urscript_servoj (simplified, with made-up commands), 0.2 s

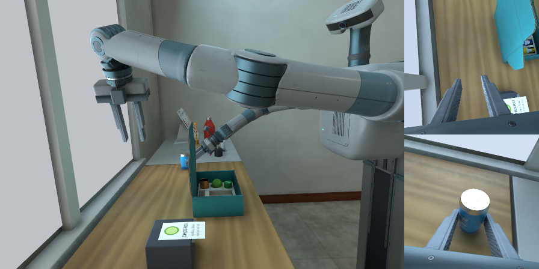R joints 64 72 -89 110 -160 32 69, 691 -430 863, 81 12 -57, 14 -99 0, 52. L joints 98 22 -74 47 -78 99 -61, 785 171 1126, 0 -37 -93, -100 0 0, 40. Torso joints 686. Base. Camera 571 853 1248, 3 -98 -18, -100 -2 -5
right: servoj([1.1253, 1.2611, -1.5525, 1.9152, -2.7970, 0.5641, 1.2090])
right: rq_move(152)
left: servoj([1.7057, 0.3851, -1.2901, 0.8131, -1.3589, 1.7194, -1.0666])
left: rq_move(175)
set_torso([0.686])
set_base([0.000, 0.000, 0.0000])

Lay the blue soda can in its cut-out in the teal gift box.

right: servoj([1.1279, 1.2624, -1.5534, 1.9146, -2.7910, 0.5623, 1.2049])
right: rq_move(162)
set_base([0.000, 0.000, 0.0001])
